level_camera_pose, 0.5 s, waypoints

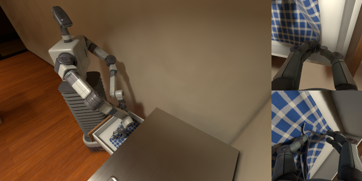R -232 1086 642, -50 86 -8, -85 -51 -13, 51, tips 0 -34 145, 12 34 146, -12 34 147. L -179 1028 883, 10 97 -23, -73 23 64, 0, tips 0 6 147, 12 -7 148, -12 -6 148. Camera 1747, -4 63 77, 100 6 0
R442772411450586492415449487051t500500500i500500500m500500500 L455757471510597477427523564000t500500500i500500500m500500500

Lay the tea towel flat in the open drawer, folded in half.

R443773410450586492415449487036t500507500i500491500m500491500 Lt500486493i500511495m500511495
